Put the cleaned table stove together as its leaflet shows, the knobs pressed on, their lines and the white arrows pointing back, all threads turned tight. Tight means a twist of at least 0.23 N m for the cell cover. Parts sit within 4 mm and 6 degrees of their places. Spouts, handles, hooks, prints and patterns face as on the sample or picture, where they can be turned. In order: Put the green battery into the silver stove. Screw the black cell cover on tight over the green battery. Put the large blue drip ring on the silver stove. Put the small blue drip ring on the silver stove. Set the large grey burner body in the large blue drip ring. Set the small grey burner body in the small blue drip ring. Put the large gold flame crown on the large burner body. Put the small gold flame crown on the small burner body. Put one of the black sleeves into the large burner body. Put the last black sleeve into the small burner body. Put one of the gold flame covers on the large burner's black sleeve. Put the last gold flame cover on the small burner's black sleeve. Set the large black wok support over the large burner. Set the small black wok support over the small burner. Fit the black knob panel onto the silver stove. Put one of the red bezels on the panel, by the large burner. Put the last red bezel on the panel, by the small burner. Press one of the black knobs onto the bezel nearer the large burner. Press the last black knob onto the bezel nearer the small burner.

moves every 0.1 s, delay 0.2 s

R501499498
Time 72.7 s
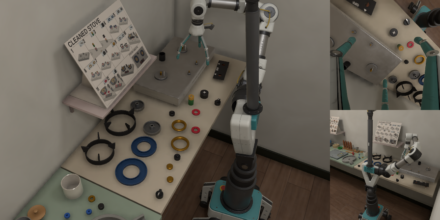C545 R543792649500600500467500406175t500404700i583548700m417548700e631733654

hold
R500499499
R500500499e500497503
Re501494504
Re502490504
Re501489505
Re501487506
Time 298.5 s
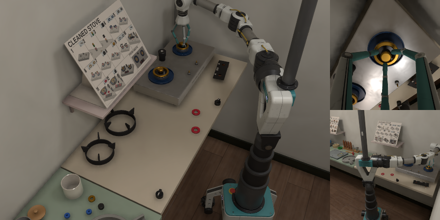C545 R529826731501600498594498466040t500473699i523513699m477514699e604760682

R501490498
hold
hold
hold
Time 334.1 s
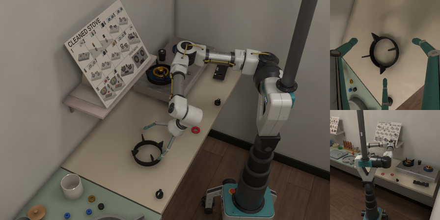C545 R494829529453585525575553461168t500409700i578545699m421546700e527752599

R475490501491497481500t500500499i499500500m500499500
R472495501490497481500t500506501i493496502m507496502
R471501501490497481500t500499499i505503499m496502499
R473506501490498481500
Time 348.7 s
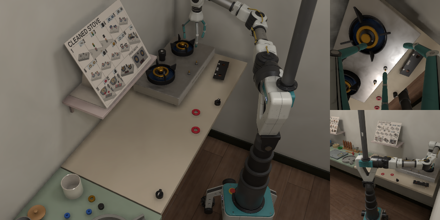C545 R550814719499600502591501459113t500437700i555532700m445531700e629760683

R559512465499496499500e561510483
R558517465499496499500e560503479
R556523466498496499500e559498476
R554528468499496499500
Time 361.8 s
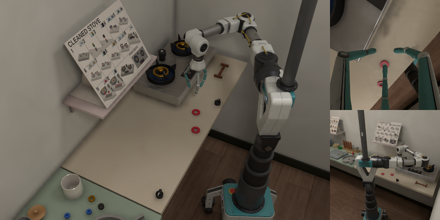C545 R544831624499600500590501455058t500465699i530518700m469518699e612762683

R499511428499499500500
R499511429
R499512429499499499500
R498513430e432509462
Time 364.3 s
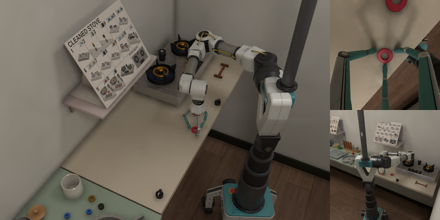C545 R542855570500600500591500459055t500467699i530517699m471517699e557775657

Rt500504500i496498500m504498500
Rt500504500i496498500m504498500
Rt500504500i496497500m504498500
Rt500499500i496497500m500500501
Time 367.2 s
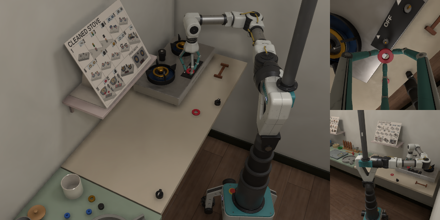C545 R538827663500600499591499459044t500474699i525515699m475514699e624761684

R501513504
R501505500501501501500i497497500
R501501499
hold
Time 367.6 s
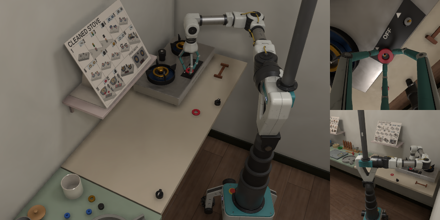C545 R538832669500600500591500459044t500474699i525515699m475514699e626761684

hold
R499500498500500499500
R498501498500500498500
R498503498
R500505499
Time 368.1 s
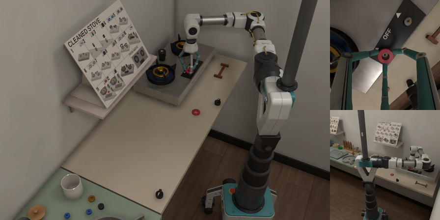C545 R538833669500600500591500458044t500473699i526515700m475514699e626761684

R501506499
R502507499
R501505498
R501503498
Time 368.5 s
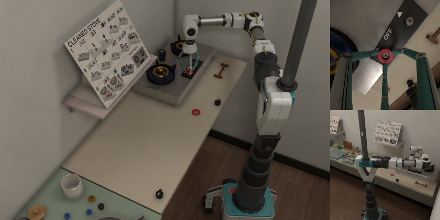C545 R537835669502600500591499458044t500473699i526515700m475514699e624761684

hold
hold
hold
R501499499t500502500i497499499m503498499
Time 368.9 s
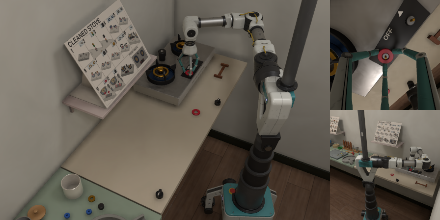C545 R538836669502600500591499458044t500473699i526515700m475514699e624761684

Rt500501500i499499500m501499500
Rt500499500i501500500m499500500
R501499499t500499500i501501500m499501500
Rt500498500i502501500m498501500
Rt500497500i502501500m498501500
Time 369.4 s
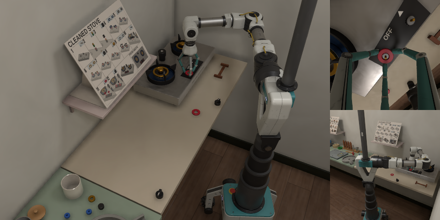C545 R538836669501600500591499458045t500473699i526515700m474515700e624761684

Rt500494500i504502500m496502500
Ri503502500m497502500
hold
R500494499t500498500m499501500
R500487499
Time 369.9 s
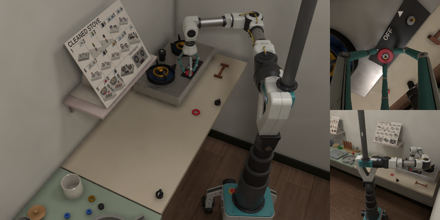C545 R538837669501600500591499458055t500466699i530517700m470517700e624761684

R501476495
R502465488
R504466474
R505478457
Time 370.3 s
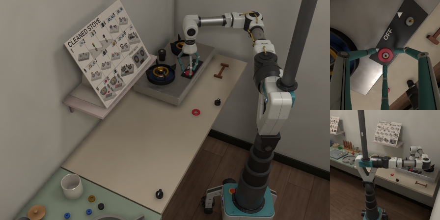C545 R537833669501600500591499458058t500465699i531518700m469518700e624761684

R507494443
R508507436
R508513434500500500500
R508516434
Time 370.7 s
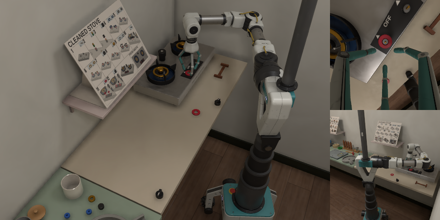C545 R539826658501600500591499458058t500465699i531518700m469518700e622761684

R509518434
R509518434
R509519434
R509520435e461506494
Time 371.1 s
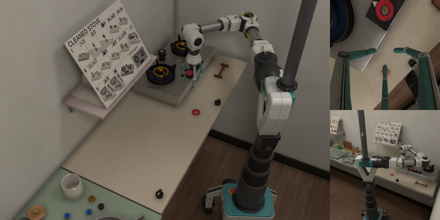C545 R541831637501600501591499458058t500465699i531518700m469518700e615762683

R508523438500500501500e461508493
R507528443
R507530455
R505530470
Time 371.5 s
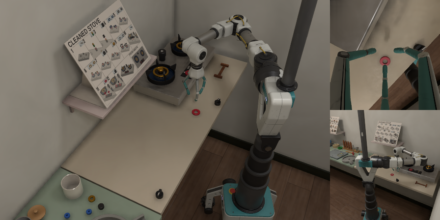C545 R544838616501600501591500458058t500465699i531518700m469518700e601765681

R503523485
R502513494
hold
R501501499
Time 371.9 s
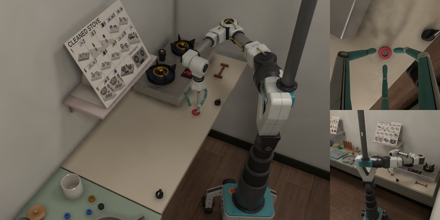C545 R545848604500600501591500458058t500465699i531518700m469518700e591769678

hold
hold
hold
hold
R501506498499499500500
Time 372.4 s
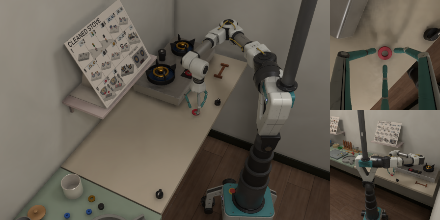C545 R545849604500600501591500458058t500465699i531518700m469518700e591770678

R501512498
R501517499
R501516499500500501500
R501511499
hold
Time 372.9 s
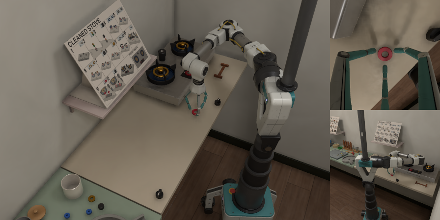C545 R545853604501600500591500459058t500465699i531518700m469518700e592771678

hold
hold
Rt500502500i498499500m502499500
Rt500505500i496498500m504498500
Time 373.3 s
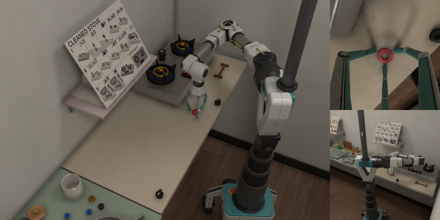C545 R545855604500600500591500459058t500465699i530517699m469518699e592772678

hold
Rt500505500i496498500m504498500
Rt500505500i496498500m504498500
Rt500505500i496498500m504498500
Rt500505500i496498500m504498500
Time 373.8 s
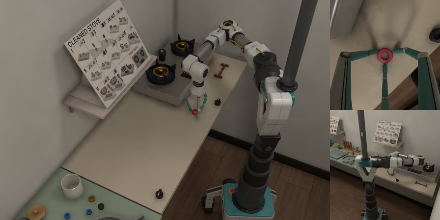C545 R545855604500600500591500459051t500470699i529516699m472516699e592772678

Rt500505500i496498500m504498500
Rt500501500i499500500m501499500
Rt500502499i496498499m504497499
R501499499
R501491499t500503499i495497499m505497499
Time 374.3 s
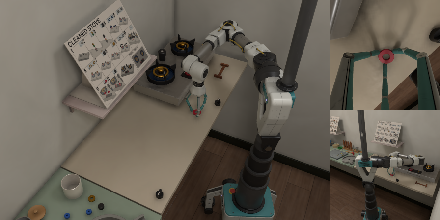C545 R545855604500600500591500459044t500475700i527516699m474515699e592772678

R501481502
R502469515
R503462531
R504462547
R506466558
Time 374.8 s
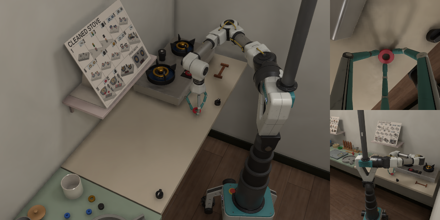C545 R545851605500600500591500459043t500476699i526515699m475515699e594770679

R506470565
R506473568
R506475569
R506476568
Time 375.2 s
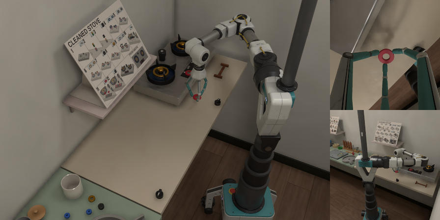C545 R546840623500600500591500459043t500476699i526515699m475515699e611764683

R506477569e544492498
R506478569e537496497
R506480570
R507483570
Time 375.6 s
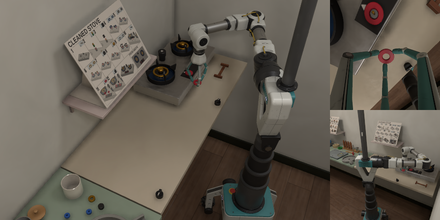C545 R548832646500600500591500459043t500476699i526515699m475515699e628760683

R507487571
R507490571
R506498570
R506506565e506501499
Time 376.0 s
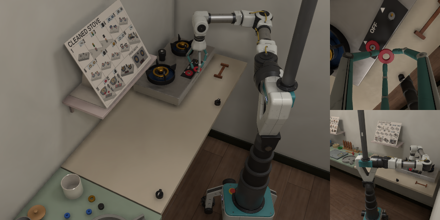C545 R549827669500600499591500459043t500476699i526515699m475515699e637759682

R505516547e501504500
R503521527e500503500
R502517510
hold
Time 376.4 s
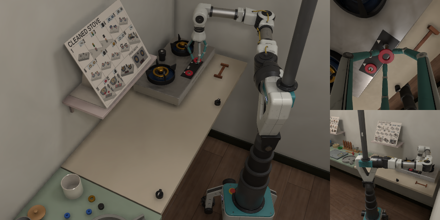C545 R551828690500600499591500459043t500476699i526515699m475515699e640759682

hold
hold
R501499499
hold
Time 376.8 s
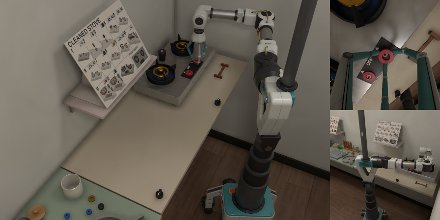C545 R551833693500600500591500459043t500476699i526515699m475515699e640759682

R500499499
R498500499
R497502499500500499500
R498504499
R499505499
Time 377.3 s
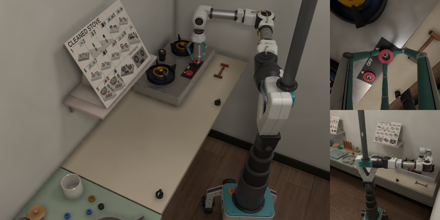C545 R550833694500600500591500459043t500476699i526515699m475515699e640759682

R500507499
R501506499
hold
hold
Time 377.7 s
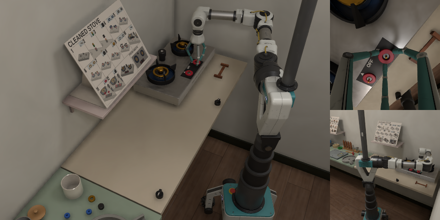C545 R550835694501600500591499459043t500476699i526515699m475515699e638759682

hold
hold
R501499499t500502500i498499500m502499500
R501500499t500499500i500500501m500500501
Ri501500500m499500500
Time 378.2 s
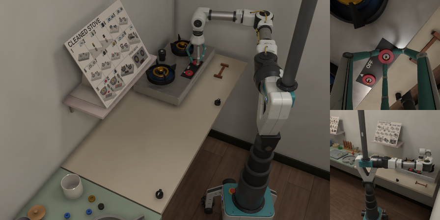C545 R550836694501600500591499459043t500476699i526515699m475515699e638759682

Rt500498500i501501500m499501500
Rt500498500i502501499m498501499
Rt500497500i503502500m497502500
Rt500493500i504502500m496502500
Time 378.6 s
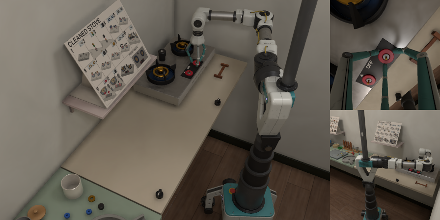C545 R550837694501600500591499459047t500474699i528516700m473516700e638759682

Rt500493500i502501500m498501500
Ri499500500
R501493499t500501500i497499500m501499500
R501485499t500501500
